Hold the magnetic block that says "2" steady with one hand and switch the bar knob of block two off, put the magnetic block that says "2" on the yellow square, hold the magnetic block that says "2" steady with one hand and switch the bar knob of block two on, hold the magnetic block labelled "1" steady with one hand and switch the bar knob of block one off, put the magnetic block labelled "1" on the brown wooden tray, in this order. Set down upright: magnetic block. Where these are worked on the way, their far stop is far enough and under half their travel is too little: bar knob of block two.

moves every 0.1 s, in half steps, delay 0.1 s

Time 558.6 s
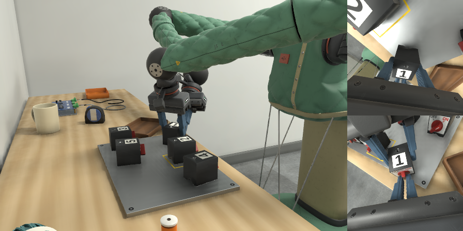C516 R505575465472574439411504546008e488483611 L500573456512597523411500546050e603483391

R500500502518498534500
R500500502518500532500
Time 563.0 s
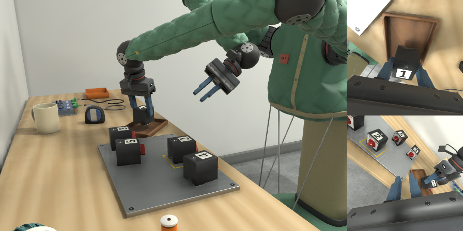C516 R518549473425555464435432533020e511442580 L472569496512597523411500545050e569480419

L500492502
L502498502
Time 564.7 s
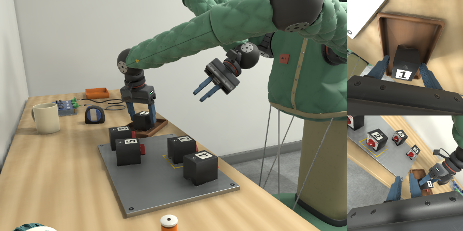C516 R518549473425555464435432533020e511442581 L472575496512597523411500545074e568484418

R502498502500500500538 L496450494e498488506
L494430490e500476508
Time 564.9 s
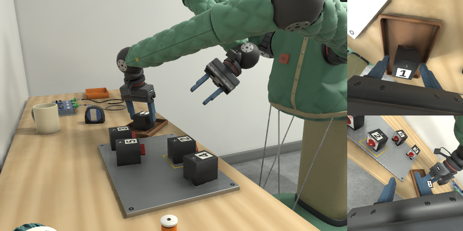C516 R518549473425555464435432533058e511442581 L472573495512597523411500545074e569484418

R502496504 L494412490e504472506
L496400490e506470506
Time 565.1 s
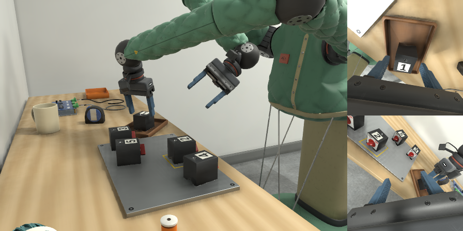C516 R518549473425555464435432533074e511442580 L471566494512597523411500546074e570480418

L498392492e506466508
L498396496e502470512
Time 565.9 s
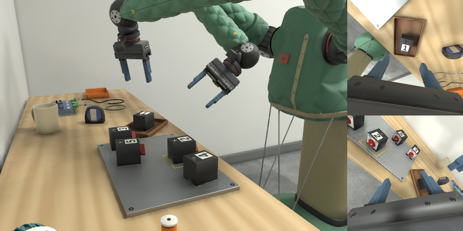C516 R518549473425555464435432533074e511442581 L470538492512597523411500545074e574467419

hold
hold
hold
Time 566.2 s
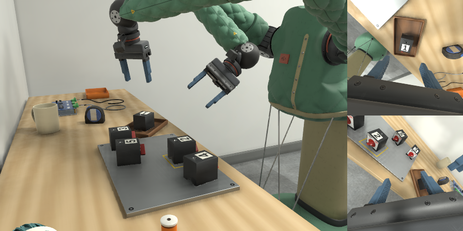C516 R518549473425555464435432533074e511442581 L470538492512597523411500545074e574467419

L504498504
hold
hold
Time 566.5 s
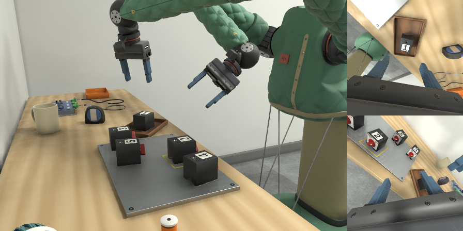C516 R518549473425555464435432533074e511442581 L470539492512597523411500545074e574467419

hold
hold
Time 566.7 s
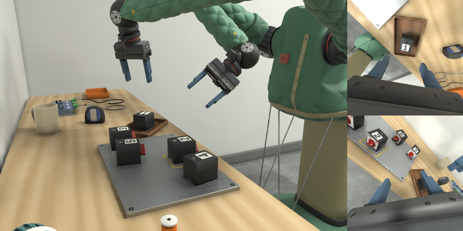C516 R518549473425555464435432533074e511442581 L470539492512597523411500545074e574467419

hold
hold
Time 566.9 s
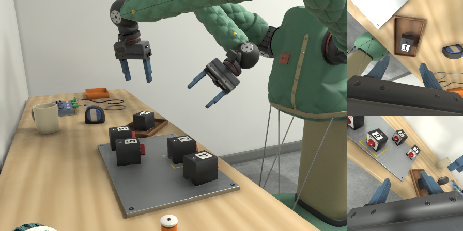C516 R518549473425555464435432533074e511442581 L470538492512597523411500545074e574467419

hold
hold
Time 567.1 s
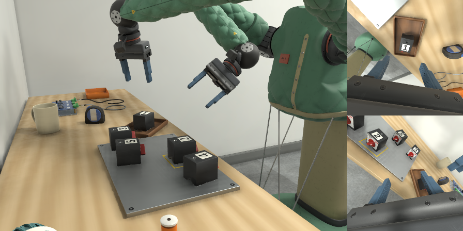C516 R518549473425555464435432533074e511442581 L470538492512597523411500545074e574467419

hold
hold
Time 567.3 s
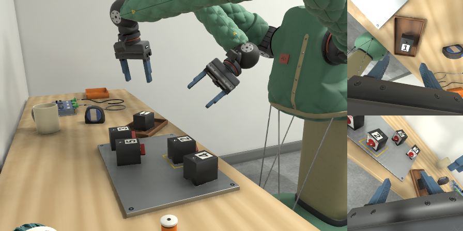C516 R518549473425555464435432533074e511442581 L470538492512597523411500545074e574467419

done
